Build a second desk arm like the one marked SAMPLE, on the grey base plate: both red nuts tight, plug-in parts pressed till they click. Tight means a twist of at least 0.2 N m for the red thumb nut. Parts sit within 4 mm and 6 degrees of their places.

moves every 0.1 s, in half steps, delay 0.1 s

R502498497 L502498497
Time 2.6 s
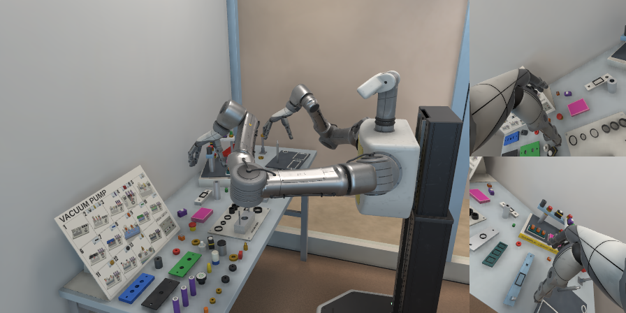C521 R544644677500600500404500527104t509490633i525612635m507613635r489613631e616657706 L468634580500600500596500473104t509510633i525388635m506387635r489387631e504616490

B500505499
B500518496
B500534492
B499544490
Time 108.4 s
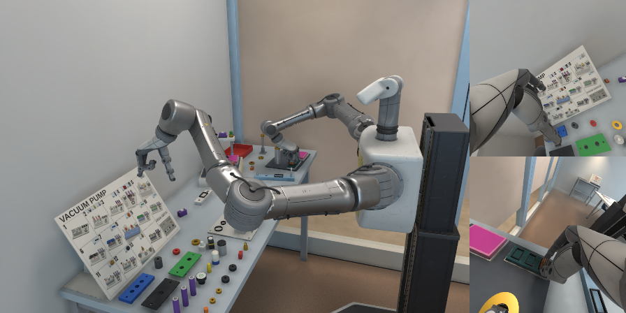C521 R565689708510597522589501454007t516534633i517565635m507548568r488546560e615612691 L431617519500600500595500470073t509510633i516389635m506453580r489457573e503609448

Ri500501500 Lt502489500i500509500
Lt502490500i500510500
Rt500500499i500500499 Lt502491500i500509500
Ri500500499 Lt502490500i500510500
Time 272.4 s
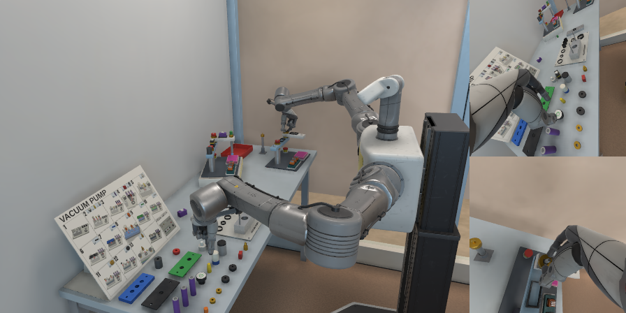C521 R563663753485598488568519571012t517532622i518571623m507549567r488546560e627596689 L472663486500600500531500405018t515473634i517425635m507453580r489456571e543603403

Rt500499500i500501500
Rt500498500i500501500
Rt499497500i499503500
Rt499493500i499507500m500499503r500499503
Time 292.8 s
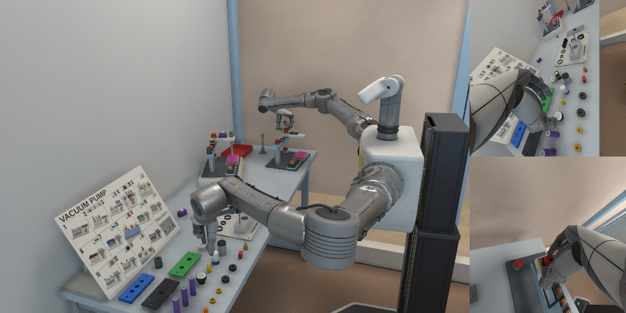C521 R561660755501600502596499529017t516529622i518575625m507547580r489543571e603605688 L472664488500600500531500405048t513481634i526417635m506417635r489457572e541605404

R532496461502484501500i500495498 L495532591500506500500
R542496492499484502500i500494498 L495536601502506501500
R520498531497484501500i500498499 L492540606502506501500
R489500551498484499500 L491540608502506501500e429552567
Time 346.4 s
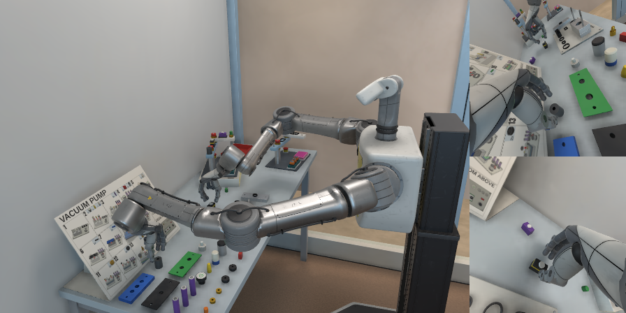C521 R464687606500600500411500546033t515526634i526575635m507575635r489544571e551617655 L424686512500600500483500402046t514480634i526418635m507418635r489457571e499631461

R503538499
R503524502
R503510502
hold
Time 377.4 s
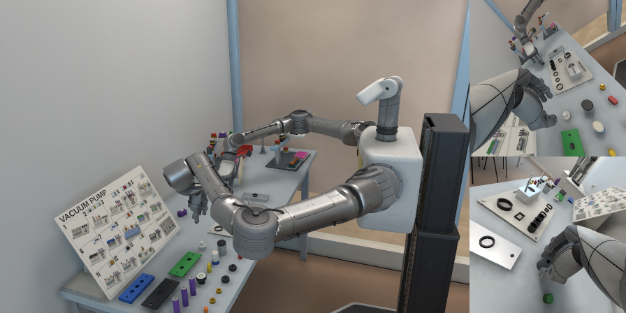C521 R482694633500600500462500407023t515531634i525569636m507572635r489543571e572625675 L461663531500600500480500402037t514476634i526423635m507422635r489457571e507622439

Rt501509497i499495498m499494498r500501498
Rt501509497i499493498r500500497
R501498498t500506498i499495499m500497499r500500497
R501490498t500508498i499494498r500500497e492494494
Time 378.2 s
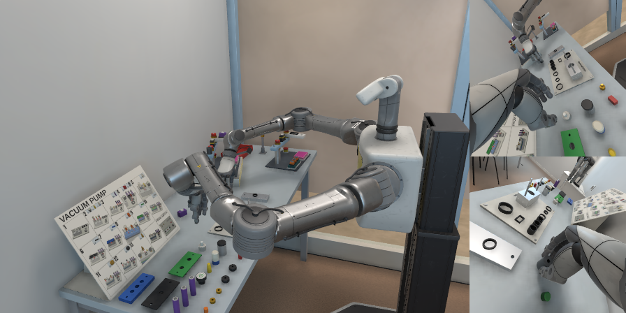C521 R483689635500600500463500407019t516533633i525568635m506569634r489544565e573623676 L461663531500600500480500402037t514476634i526423635m507422635r489457571e507621439

R556448573500490500500t501515496m500494498r500501497e545474526
R563450581500490500500t501517495i498489497m500493498r500501497
R563452585498490499500t501517495
R564456586498490499500t501518494i498488496m500492497r500501499
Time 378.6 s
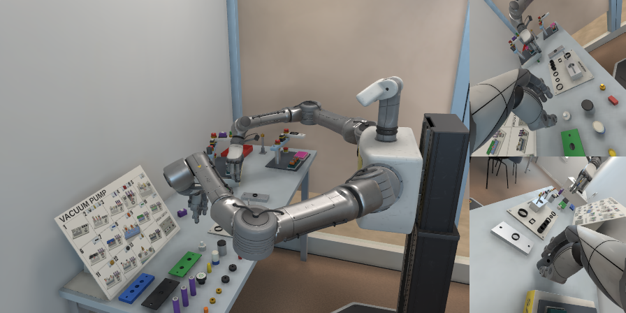C521 R493681648499600501469500405018t516534633i526568635m507568635r489545562e584617682 L461663531500600500480500402037t514476634i526423635m507422635r489457571e507622439

R566462587499486497500t501518495r500501499e540480516
R568466588501486498500t501518495
R566466587501486498500t501518494
R568468588501488498500t501518494
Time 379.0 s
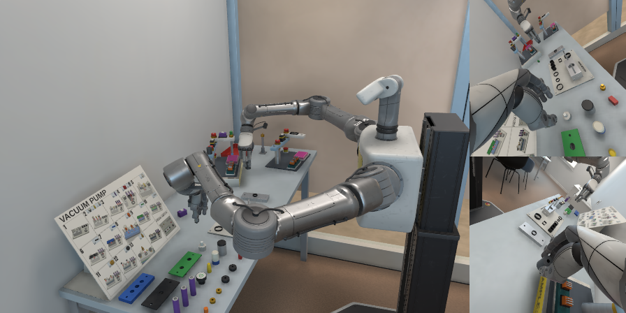C521 R508672669499600500479500402018t516534634i526567635m507568635r489546560e596612687 L461663531500600500480500402037t514476634i526423635m507422635r489457571e507622439

R566468590499488497500t501518494
R566468587499488497500t501518494e521490505
R566468587501486498500t501518494e518488503
R568468588501486498500t501518494e514488500
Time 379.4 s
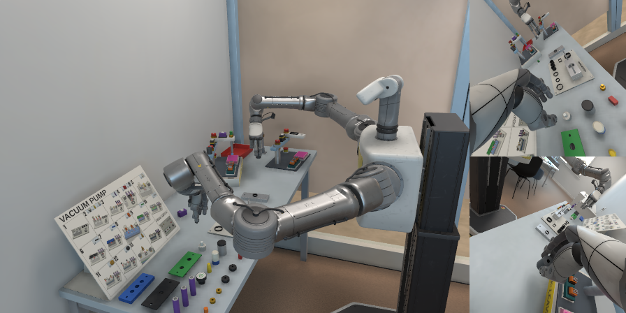C521 R522665687499600500487499401018t516534634i526567635m507568635r489546560e604610689 L461663531500600500481500402037t514476634i526423635m507422635r489457571e507622439

R568468588501488498500t501518494e507490500
R565468585501488498500t500518494
R562470579501488498500t500518494
R554478569501490498500t500518494
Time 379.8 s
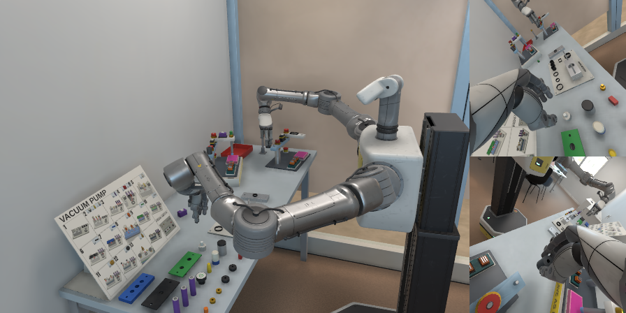C521 R535659706498600499496499400018t516534634i526567635m507568635r489546560e608608690 L461663531500600500480500402037t514476634i526423635m507422635r489457571e507622439

R542488556501492498500t500518494
R529498535t500518494
R514508515t500518494
R506510502t500518494
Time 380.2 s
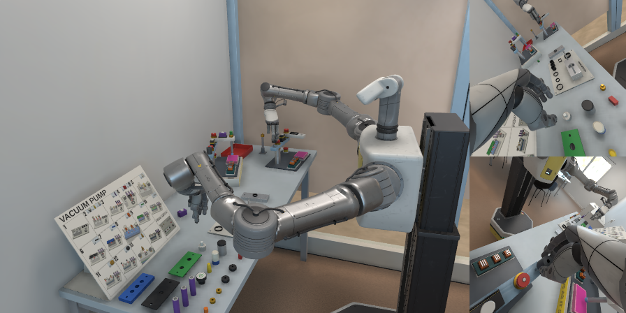C521 R543658716499600499501499400018t516534634i526567635m507568635r489546560e607608689 L461663531500600500480500402037t514476634i526423635m507422635r489457571e507622439

Rt500518494
R502500497t500518494
Rt500518494
Rt500518494
Rt500518494
Rt500518494
Rt500518494
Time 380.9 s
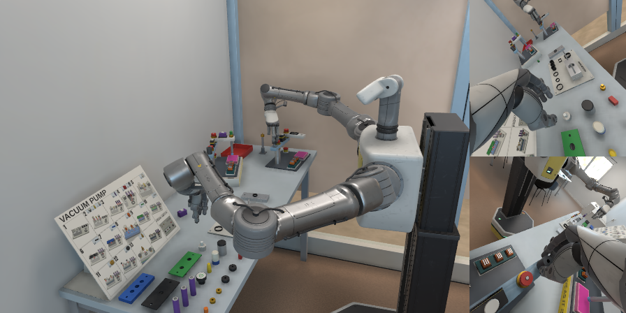C521 R543660717499600500501500400018t516534634i526567635m507568635r489546560e607609690 L461663531500600500480500402037t514476634i526423635m507422635r489457571e507622439

Rt500518494
R501496496t500518494
Rt500518494
R501496496t500518494
Rt500518494
Rt500518494
Rt500518494
R499498497498498499500t500518494
R498502499t500518494
R498506499498500499500t500518494
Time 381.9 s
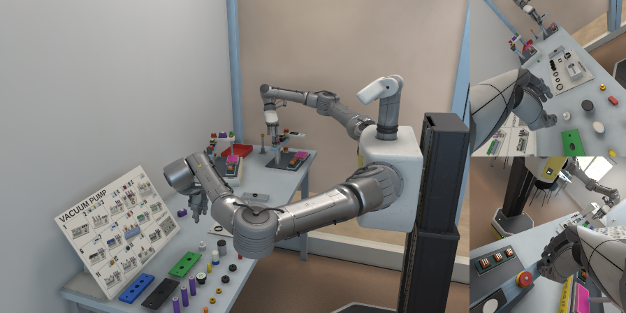C521 R543660716500600499501499400018t516534634i526567635m507568635r489546560e606609689 L461663531500600500480500402037t514476634i526423635m507422635r489457571e507622439

R501508498t500518494
R502510497t500518494
R502514497t500518494
R501512496t500518494
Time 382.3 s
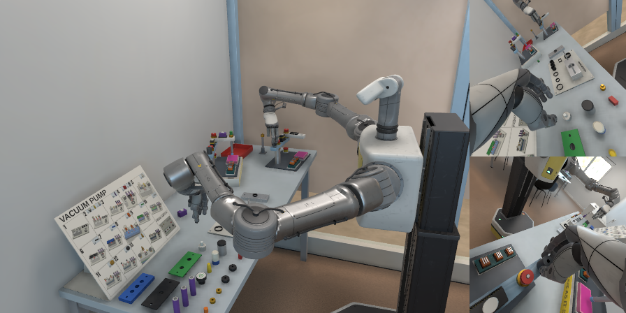C521 R543662717500600498501498400018t516534634i526567635m507568635r489546560e605610689 L461663531500600500480500402037t514476634i526423635m507422635r489457571e507622439

R501508496t500518494
R501502496t500518494m500493497
Rt500518494
Rt500518494
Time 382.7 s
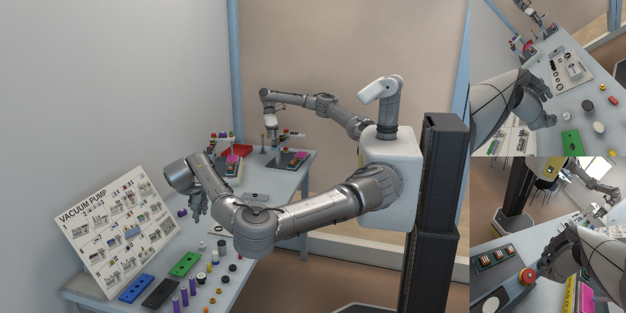C521 R543664717500600498501498400018t516533634i526567635m507568634r489546560e605611689 L461663531500600500480500402037t514476634i526423635m507422635r489457571e507622439

Rt500518494
Rt500514496i498492498m500495498
Rt500505499i499497500m500498500
Rt500499500i500501500m500501500
hold
Rm500501500
Rt500500499i500501500m500501500
Rt500498500i500503500m500504500
R502498497t499494500i500508500m500507500r500499503
Rt499493500i500508500m500507500r500499506
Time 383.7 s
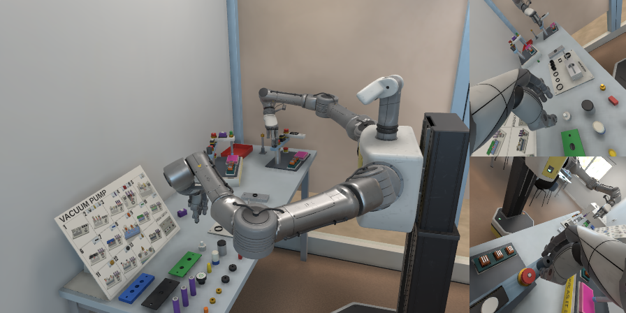C521 R542664716500600498501498400025t515530634i526571635m507571635r489546560e605611689 L461663531500600500480500402037t514476634i526423635m507422635r489457571e507622439

Rt499495500i500505500r500499507
Rr500499506
Rm500501501r500499505
R502496497r500499504
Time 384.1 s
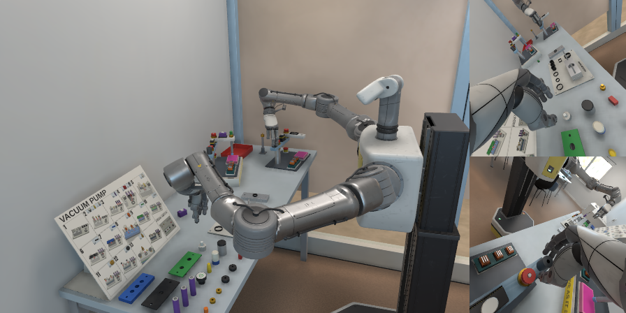C521 R542664716500600498501498400037t514524634i526577636m507577635r489545568e605611689 L461663531500600500480500402037t514476634i526423635m507422635r489457571e507622439

R502484497
R501470496500502500500
R488454482500508500500e493480495
R472446466500516500500e496474495
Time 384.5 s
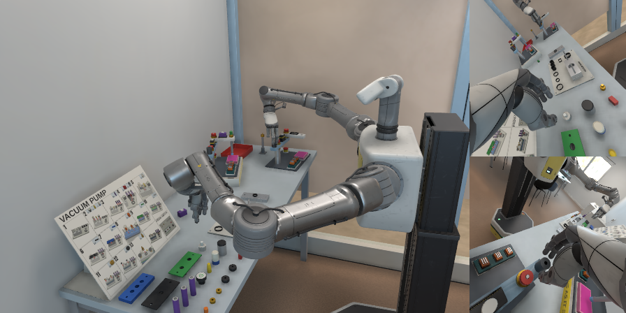C521 R542661716500600498500498400037t514524634i526577636m507578636r489544571e605610689 L461663531500600500480500402037t514476634i526423635m507422635r489457571e507622439

R454458444500528500500e503478499
R440478429500536500500e510488500
R433500422500544500500e513494502
R431514418499548502500
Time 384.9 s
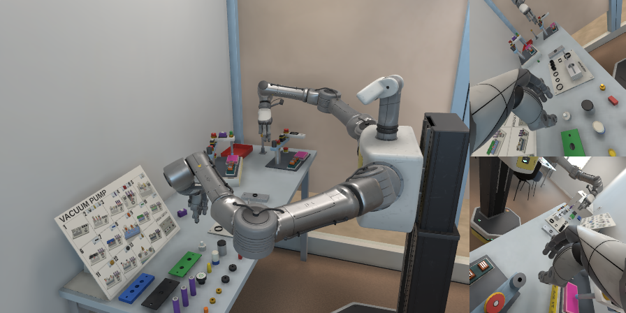C521 R531654705501600499479499402037t514524634i526577635m507578636r489544571e607605689 L461663531500600500480500402037t514476634i526423635m507422635r489457571e507622439

R431520418501550503500
R429522416501548503500
R426522414499548504500
R426524414499548504500e487502498
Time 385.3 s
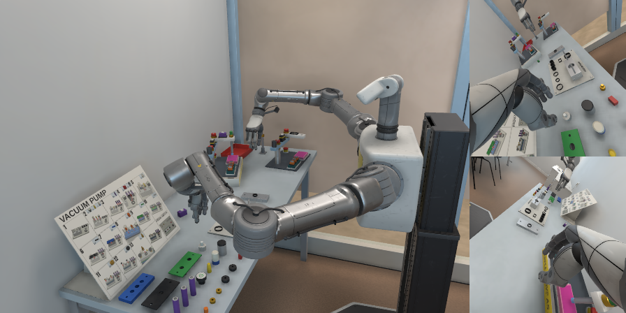C521 R516659688501600500447500415037t514524634i526577635m507578636r489544571e610605690 L461663531500600500480500402037t514476634i526423635m507422635r489457571e507622439

R427524415501546503500e477496494
R427522415501546503500
R427522415501548503500
R427524413501548503500
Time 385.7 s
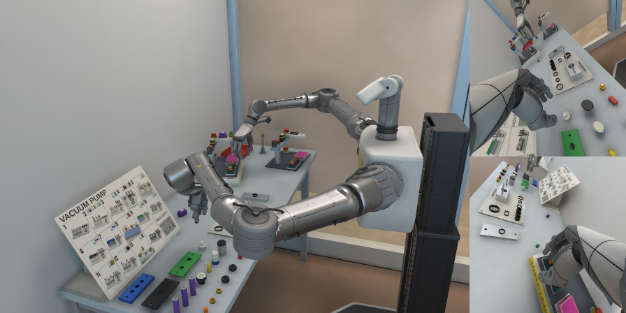C521 R500664671501600500421501438037t514524634i526577635m507578636r489544571e606604689 L461663531500600500480500402037t514476634i526423635m507422635r489457571e507622439

R427524415501548503500
R426522414502546504500
R427522413502546504500e422514472
R427524413499546504500e418520467
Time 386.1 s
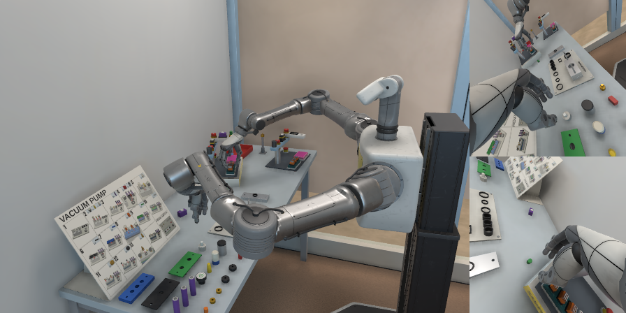C521 R487668656501600500407501464037t514524634i526577635m507577636r489544571e595605685 L461663531500600500480500402037t514476634i526423635m507422635r489457571e507622439

R426524414499548504500
R426524414501548503500
R427526415502548501500
R427526415503546502500
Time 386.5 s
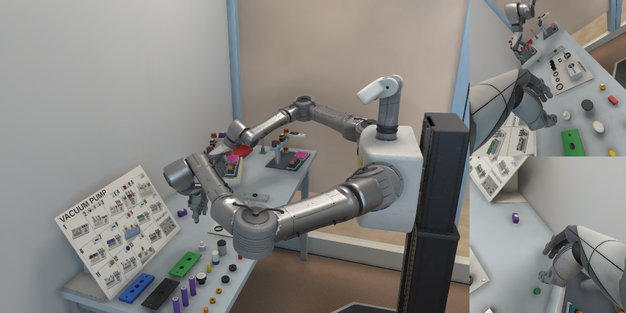C521 R469674636501600499400501502037t514524634i526577635m507577636r489544571e577610677 L461663531500600500480500402037t514476634i526423635m507422635r489457571e507622439

R426524417503548502500e397532414
R426524417502548501500e397526399
R426524417502548501500
R427522415503546502500
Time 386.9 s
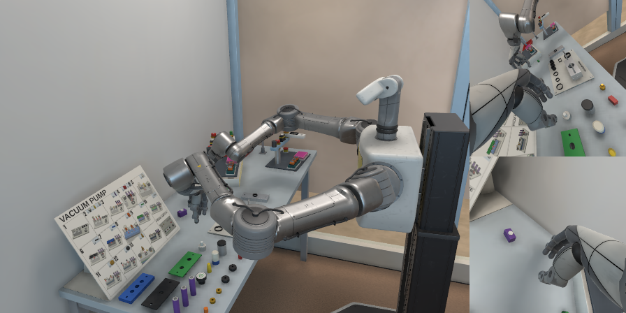C521 R453679619501600499406502535037t514524634i526577635m507577636r489544571e556616661 L461663531500600500480500402037t514476634i526423635m507422635r489457571e507622439

R431522420503544502500
R437520427502542501500
R447518439502536501500
R460514453503528502500
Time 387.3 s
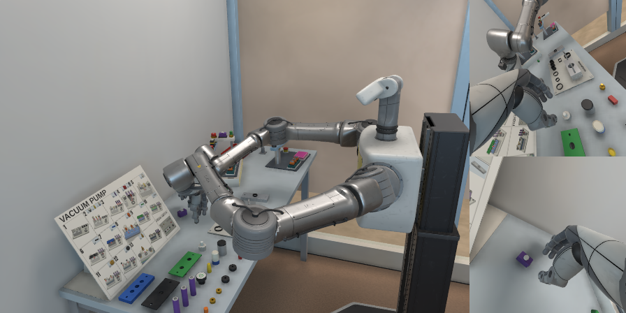C521 R439684603502600499422502562037t514524634i526577635m507577636r489544571e539622635 L461663531500600500480500402037t514476634i526423635m507422635r489457571e507622439

R475508470502518504500
R488504482501512503500
R497502493
R499500497502502501500
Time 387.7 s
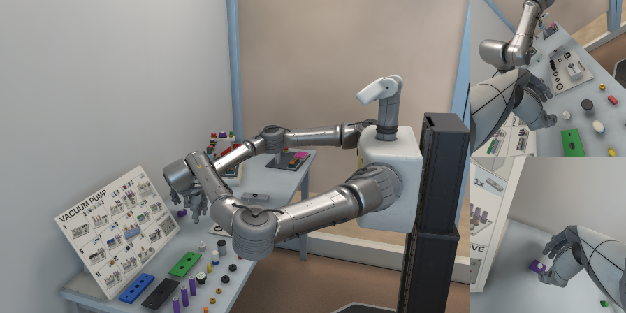C521 R433686597501600499430501571037t514524634i526577635m507577636r489544571e534625618 L461663531500600500480500402037t514476634i526423635m507422635r489457571e507622439

hold
hold
hold
hold
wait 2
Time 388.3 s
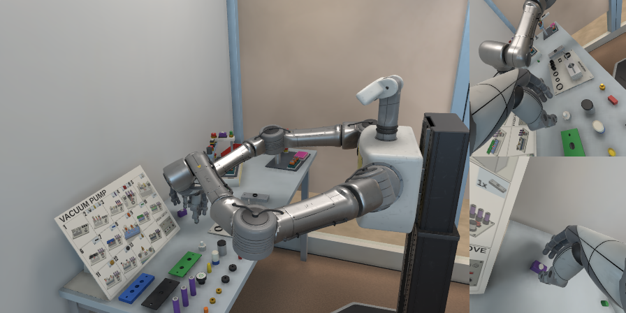C521 R433686597500600500430500571037t514524634i526577635m507577636r489544571e533626616 L461663531500600500480500402037t514476634i526423635m507422635r489457571e507622439

R507498505e498496496
R505498506
hold
hold
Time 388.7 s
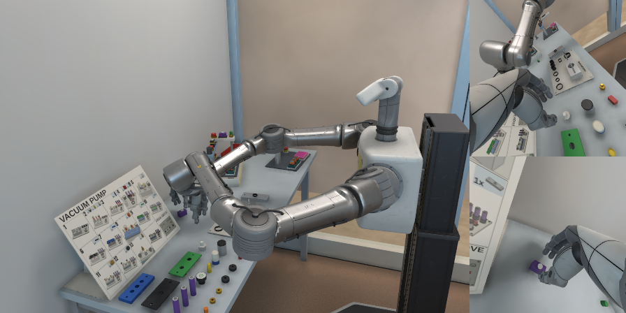C521 R433686598500600500430500571037t514524634i526577635m507577636r489544571e533625617 L461663531500600500480500402037t514476634i526423635m507422635r489457571e507622439

R504498501
Ri500499500m500499500
R506506502
R506514502t500506499i499497499m500496499r500500499
R504526501t500501500i500499500m500498500r500499500
R504536501t500503500i500498500m500498500
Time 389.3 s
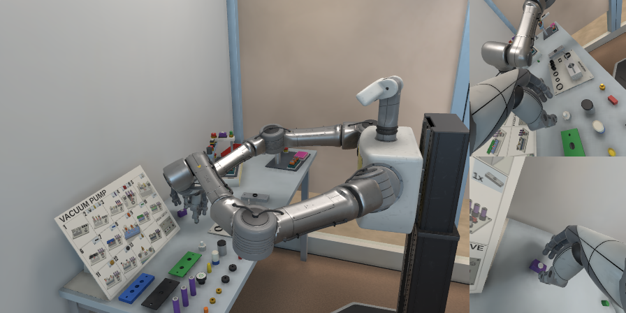C521 R433687598500600500430500571035t514525634i526576635m507576635r489544571e533626618 L461663531500600500480500402037t514476634i526423635m507422635r489457571e507622439

R504534501t500508499i499495500m500496499r500500498
R504524501t500501500i500499500m500499500r500501500
R504512501t500498500i500502500m500502500r500500501
Rt499495501
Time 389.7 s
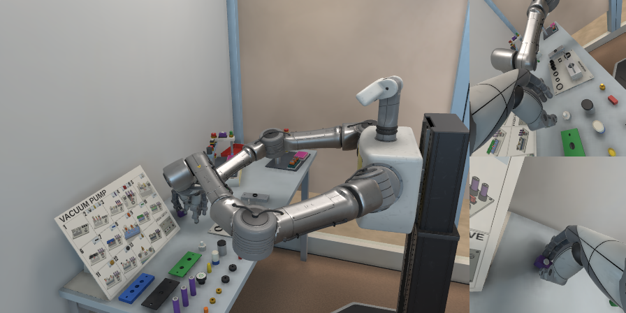C521 R433694598501600500430500571025t515531633i525572635m507572635r489544570e534630616 L461663531500600500480500402037t514476634i526423635m507422635r489457571e507622439

hold
hold
Rt500502500i500498500m500498500
Rt501506500i500496500m500495500
Ri500496500
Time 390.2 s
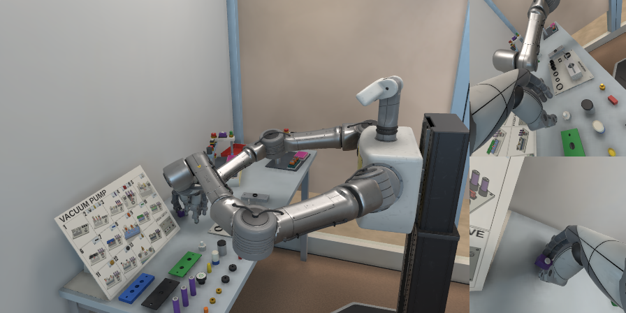C521 R434695597500600500430500571031t515527634i526574635m507574635r489543572e534630616 L461663531500600500480500402037t514476634i526423635m507422635r489457571e507622439

Rt501505500i500495500m500495500
Rt501504500i500495500m500495500
Ri500495500m500495500
Rt501504500i500495500m500495500
